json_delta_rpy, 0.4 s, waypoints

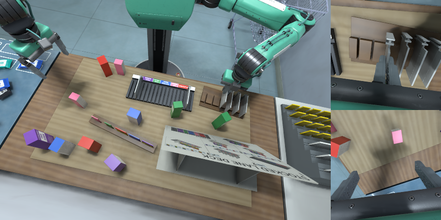R 515 -364 254, -1 0 -100, 92 -38 -1, 110. L 496 341 106, 1 0 -100, 27 96 0, 3. Base. Camera 876 19 728, -39 5 -92, -3 100 7

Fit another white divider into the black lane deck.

{"right": {"position": {"x": -0.6, "y": -1.1, "z": -0.9}, "rotation": {"roll": -0.1, "pitch": -0.1, "yaw": 0.3}}, "left": {"position": {"x": -6.5, "y": -80.0, "z": 42.2}, "rotation": {"roll": 0.4, "pitch": 0.1, "yaw": -0.4}, "grip": 0.00}, "base": {"forward": 0.0, "left": 0.1, "turn_left": 0.0}}
